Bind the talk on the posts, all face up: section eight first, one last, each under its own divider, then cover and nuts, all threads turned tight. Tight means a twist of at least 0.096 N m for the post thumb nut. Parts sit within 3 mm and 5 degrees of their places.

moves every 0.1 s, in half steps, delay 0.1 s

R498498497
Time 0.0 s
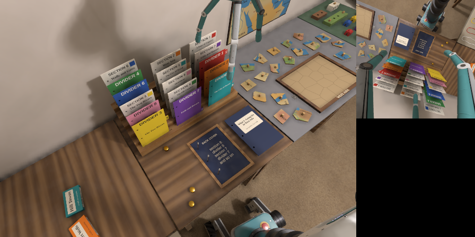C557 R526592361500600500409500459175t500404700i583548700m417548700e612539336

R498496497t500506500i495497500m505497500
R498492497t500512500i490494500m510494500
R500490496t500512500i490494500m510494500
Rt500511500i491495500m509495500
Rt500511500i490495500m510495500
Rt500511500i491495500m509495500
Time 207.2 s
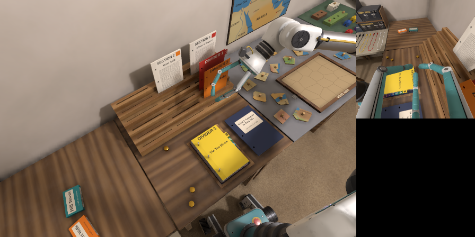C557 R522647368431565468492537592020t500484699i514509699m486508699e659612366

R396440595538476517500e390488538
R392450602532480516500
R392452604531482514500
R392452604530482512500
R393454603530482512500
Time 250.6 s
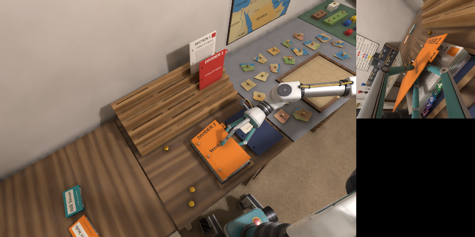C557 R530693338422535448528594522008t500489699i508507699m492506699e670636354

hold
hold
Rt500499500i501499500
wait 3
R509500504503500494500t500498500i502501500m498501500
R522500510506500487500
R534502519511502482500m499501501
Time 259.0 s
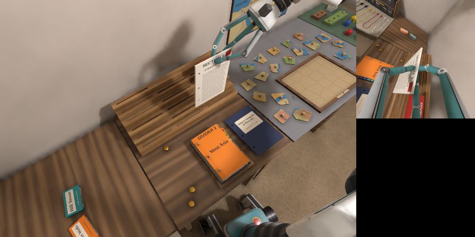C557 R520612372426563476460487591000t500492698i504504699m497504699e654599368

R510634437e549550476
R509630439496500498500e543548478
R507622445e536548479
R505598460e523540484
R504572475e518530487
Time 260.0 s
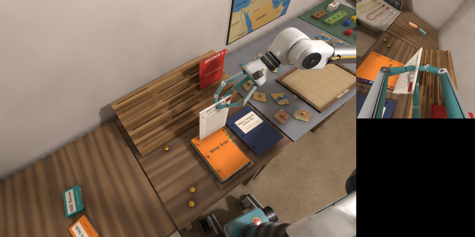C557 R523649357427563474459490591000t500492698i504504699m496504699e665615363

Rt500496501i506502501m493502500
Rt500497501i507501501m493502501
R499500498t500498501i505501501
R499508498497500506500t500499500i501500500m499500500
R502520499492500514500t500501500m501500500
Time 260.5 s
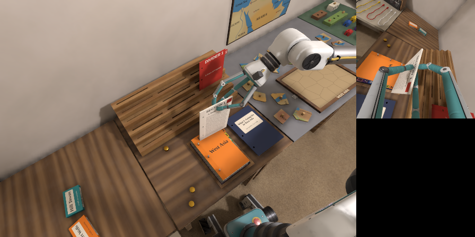C557 R523650357427563474459490591014t500487700i512506699m488506700e665615363

R507544500485500530500
R513564502478500543500
R516580504475500552500
R516586507472502555500
R514588508471502558500
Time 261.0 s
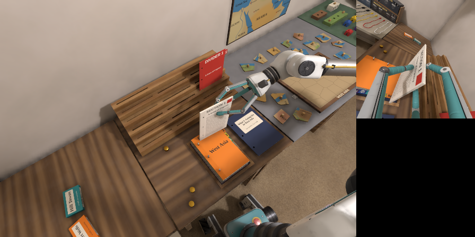C557 R524659358414539467461492592012t500488700i511506699m489506699e673624356

R510582506474504554500
R508566502479502547500
R507546500485502534500t500504500i498499500m502498500
R503524498t500506500i496498500m504497500
R501510497496500509500t500501500
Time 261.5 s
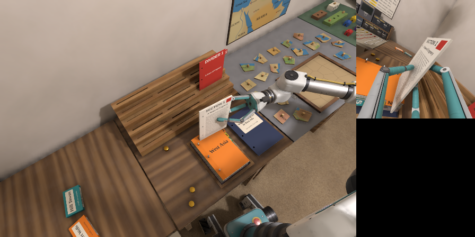C557 R526672359406503465465495593010t500490700i510506700m491505699e674647346

R499502498499500503500i495497500m499500500
Rt500500499i495496500m499500500
Ri495496500
Rt500507498i494495497m506496498
Rt500517493i482489490m519489491
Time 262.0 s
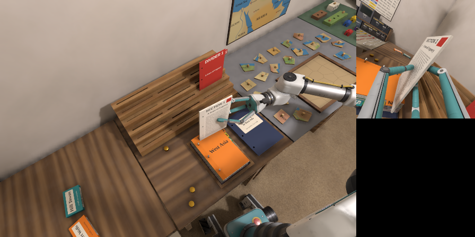C557 R526672359406501465465495594006t500489700i505504701m491505700e673650344

Rt500526489i472482483m529483484
Rt500528487i469480481m531481482
hold
Ri471479481
R500496496t500525489i470480481
R501490495495500496500e507498496
R502482492488500491500e510494494
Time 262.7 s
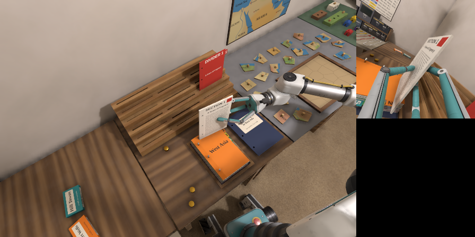C557 R526672359406501465465495594000t500492698i502504699m495504698e673650344

R507486484470502480500e517492490
R510496478454502469500i471480482e521484492
R513508471440502461500
R515512470435502457500
R515514470433502456500
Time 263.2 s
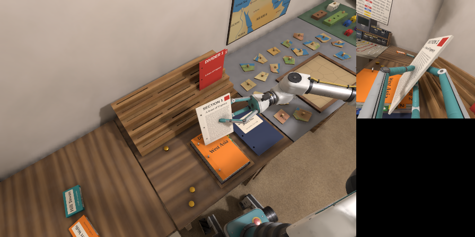C557 R527672357407506465466517593000t500492698i502504698m495504698e676648343

R515516470432502454500
R515518470432502454500
R514520473431502452500
R516522472431502452500e497468518
R515524470431502452500e492472518
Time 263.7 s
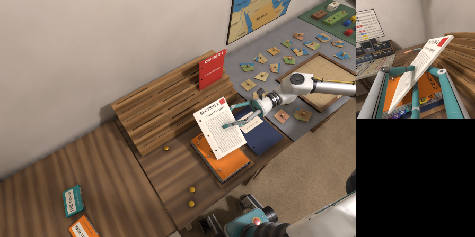C557 R531677350411519459484571569000t500492698i502504698m495504698e678639346

R516524472432502454500
R511526471434500455500
R496524465443500461500
R479524459456500468500
R470524464472500479500
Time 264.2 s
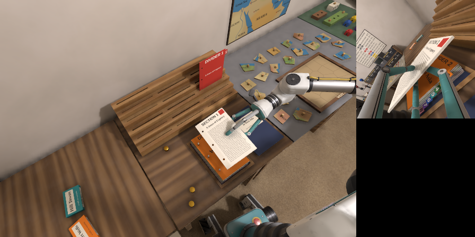C557 R535683344418525449512595528000t500492698i502504698m495504698e675636350

R473526474
hold
R493510492
hold
hold
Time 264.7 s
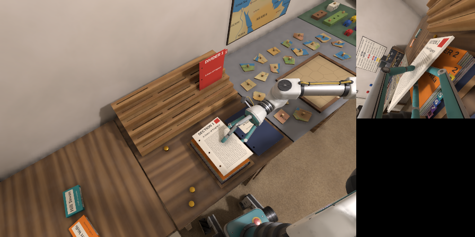C557 R530687339420526446521597515000t500492698i502504698m495504698e671638352

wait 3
R499494498501500502500
R499494498503500505500
R498500497505498509500
R498512497507496512500
R498518497507494512500
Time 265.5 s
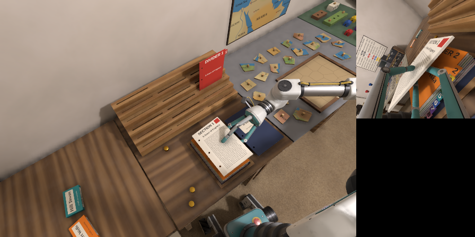C557 R530688339419524446518597518000t500492698i502504698m495504698e671639352

R500520496507496512500
R498516497
R497512495
R495510496
R497512495502498499500
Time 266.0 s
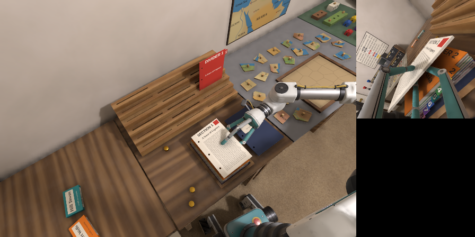C557 R530691339419521445511597521000t500492698i502504698m495504698e670643351

R497512495504498495500
R498510497507500492500
R498506497
R499502498503500494500
hold
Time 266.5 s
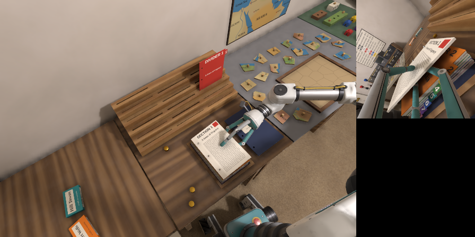C557 R530694338420526445514596524000t500492698i502505698m495504698e669643352

hold
hold
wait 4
R502496499
hold
hold
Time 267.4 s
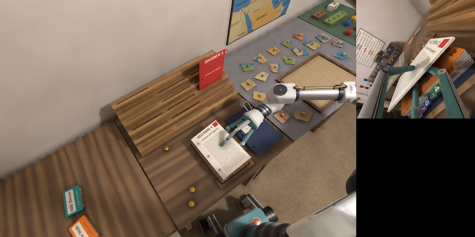C557 R530694338421527445515596524000t500492698i502505698m495504698e669643352

hold
R499494498503500498500
R498492497507500496500t500519492i478484487m524486488
Rt500507498i492495497m508495497
R499494498t500499500i501500500m499500500
Rt500499500i501500500m499500500e502492503
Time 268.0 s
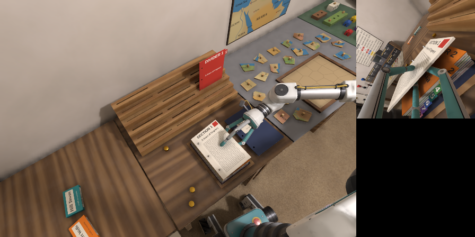C557 R530694338421529446517595527002t500491699i503505699m494504699e669641352

Rt500499500i501500500m499500500
Rt500498499i502500499m499500499
Rt500497499i503501499m498501499
Rt500498500m497501500
Rt500501500i503500500
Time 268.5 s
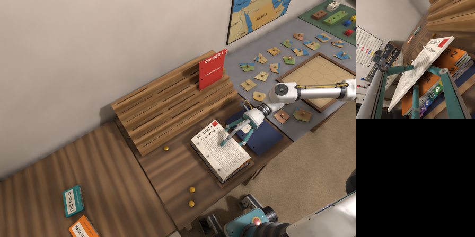C557 R530694338421530446517595527009t500487698i506508698m491506698e669640353

Rm499500500
Rt500501500
Ri501498500
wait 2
Ri500498500
hold
R498500497
Ri500498500
hold
R498498497i499498500
hold
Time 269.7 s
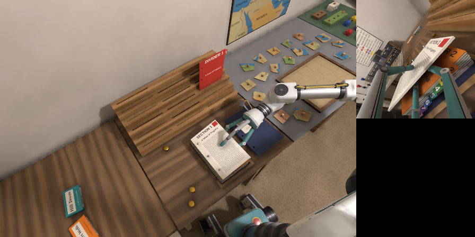C557 R530694338421530446517595527010t500489698i507508699m490507698e669640353

Ri499498500
hold
R504496500502502496500t500497501i506500501m498501501
R516496507505504488500t500496501i509500501m497501501
R530496515506506478500t500496501i510500501m497501501
R542496524508508470500i507499500
R548496527508508465500
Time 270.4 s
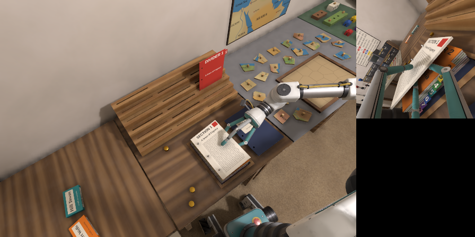C557 R532694340422535448523593528018t500485699i514508700m487507699e671637353

R550496531508508463500m499501500
R553492532508506465500i500499499
R556482532507504475500i498499499
R549456532505502485500
R531422526i497500500
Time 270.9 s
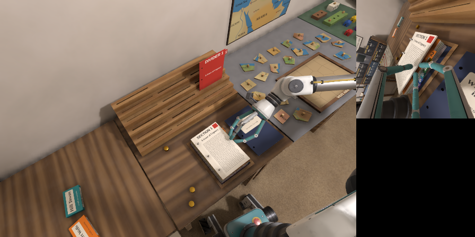C557 R543694347430555454545584531022t500484699i518508699m486508699e677626353

R509396532513492502500
R493386543529480511500e501460509
R484388560546468520500
R481394571559462526500
R480398577564458527500
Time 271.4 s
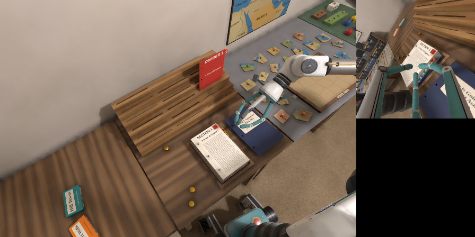C557 R546676356432560457540579546020t500484699i515508699m486508699e679618352

R481402578567456528500
R481404578567456528500
R481404578565456529500
R478410589565456529500e465482527
R471416605565456529500e450490534
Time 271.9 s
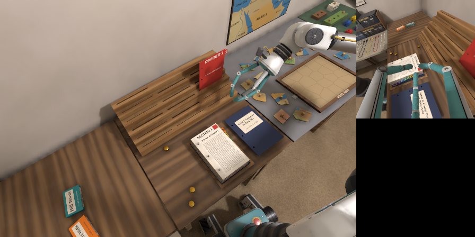C557 R542656373432564465505552585020t500484699i515508699m486508699e674615357

R461430624562460527500e434496541
R455446637556464525500e417500548
R450460645550468522500
R448468646546470520500
R454472628541474515500
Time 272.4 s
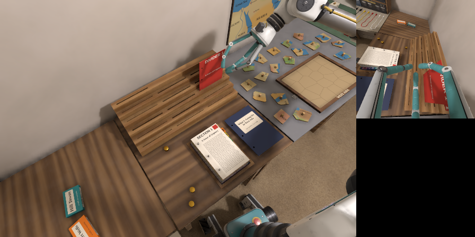C557 R535642400428564472472510595020t500484699i515508699m486508699e659613366

R464478597533482513500
R477486560521488509500
R489490529
R494494510505498501500
hold
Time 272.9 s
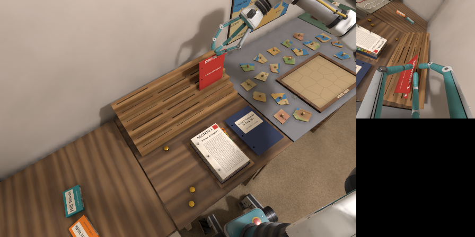C557 R527638420426563475459488590020t500484699i515508699m486508699e643613372

hold
hold
hold
R498512497
R497526499
R494540501
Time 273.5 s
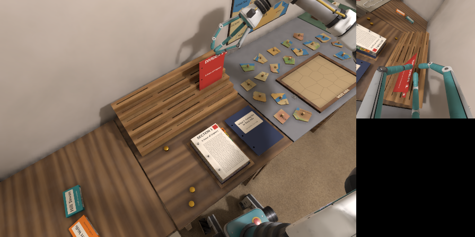C557 R527639420426563476459487590020t500484699i515508699m486508699e643613372

R494542501e498518497
R495538499e499512498
R496530498t500503500i498500500m502498500
R498518497t500505500i496499500m504497500
Rt500505500i496498500
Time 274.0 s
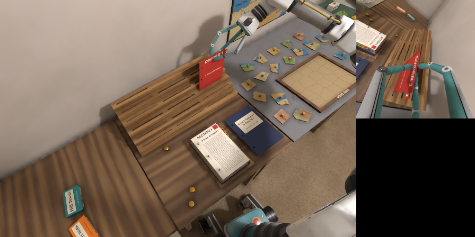C557 R526647421426563476459487590019t500485700i514508699m486508699e643616372

Rt500505500i496498500m504498500
Rt500505500i496498500m504498500
Rt500505500i496498500m504498500
Rt500501500i496497500m504497500
Rt500499500i496497500m500499500
